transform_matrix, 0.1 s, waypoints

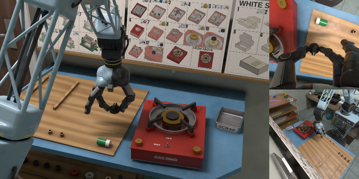R 655 -1 122, -1 0 -100, -28 96 0, 30, tips 0 -28 175, 30 95 176, 0 26 177, -30 95 177. Camera -261 -446 857, 78 31 -55, 37 -93 0
matrix: -0.961 -0.276 -0.005 0.655 -0.276 0.961 -0.002 -0.001 0.005 0.000 -1.000 0.122; gripper: 0.030; thumb: 0.000 -0.028 0.175; index: 0.030 0.095 0.176; middle: 0.000 0.026 0.177; ring: -0.030 0.095 0.177

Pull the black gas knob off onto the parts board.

matrix: -0.964 -0.264 -0.002 0.660 -0.264 0.964 0.000 0.015 0.002 0.001 -1.000 0.042; gripper: 0.015; thumb: 0.000 -0.009 0.169; middle: 0.000 -0.002 0.167
